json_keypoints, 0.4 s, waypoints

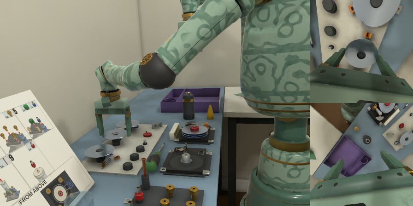R 434 -88 295, -1 2 -100, 15 99 2, 110. L 487 343 48, 0 0 -100, 90 43 0, 94. Base. Camera -216 918 380, 64 -73 -25, -76 -64 -7
{"right": {"points": [435.8, -91.3, 415.0, 424.6, -152.5, 293.6, 443.9, -24.0, 296.5]}, "left": {"points": [487.5, 342.4, 168.1, 538.4, 367.1, 47.9, 435.5, 318.1, 48.3]}, "base": [0.0, 0.0, 0.000]}

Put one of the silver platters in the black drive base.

{"right": {"points": [435.6, -91.3, 415.1, 424.4, -152.6, 293.6, 443.8, -24.0, 296.6]}, "left": {"points": [334.6, 336.4, 183.9, 382.2, 359.3, 64.0, 287.4, 314.3, 63.8]}, "base": [0.0, -0.1, 0.000]}
